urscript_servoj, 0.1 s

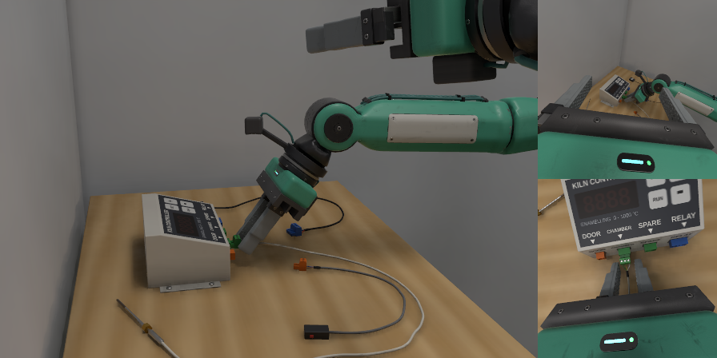R joints 1 -9 7 92 -5 -55 -8, 591 -229 881, 60 0 -80, 0 -100 0, 24. L joints 5 2 -2 116 70 -75 126, 532 54 1189, 36 -91 -18, -93 -37 0, 110. Torso joints 892. Camera 742 556 1225, -22 -93 -30, -97 23 1
servoj([0.0163, -0.1632, 0.1151, 1.6050, -0.0831, -0.9659, -0.1413]) # right
rq_move(200) # right
servoj([0.0910, 0.0314, -0.0376, 2.0175, 1.2237, -1.3051, 2.1980]) # left
rq_move(0) # left
set_torso([0.892])

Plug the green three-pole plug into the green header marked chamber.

servoj([0.0177, -0.1631, 0.1153, 1.6012, -0.0831, -0.9628, -0.1408]) # right
